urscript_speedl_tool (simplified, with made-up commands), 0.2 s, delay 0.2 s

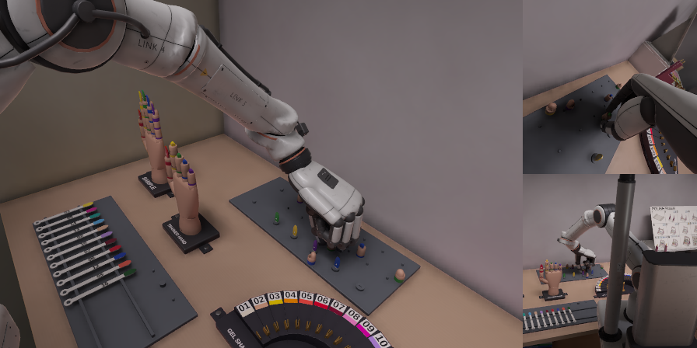R 161 517 544, 5 100 -3, 86 -6 -50, 7, tips 21 46 177, 22 86 178, 9 62 105, -14 57 93, -30 56 84. Base. Camera 548, 1 54 84, 100 -2 0

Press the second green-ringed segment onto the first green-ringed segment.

speedl(in_tool([0.000, 0.000, 0.002, 0.00, 0.00, 0.00]), a=5)
rq_move(255)
set_thumb([0.002, 0.014, -0.008])
set_index([0.000, -0.014, -0.008])
set_middle([0.000, 0.000, -0.007])
set_ring([0.001, -0.002, -0.009])
set_little([0.001, 0.000, -0.005])
set_base([0.000, 0.000, 0.00])
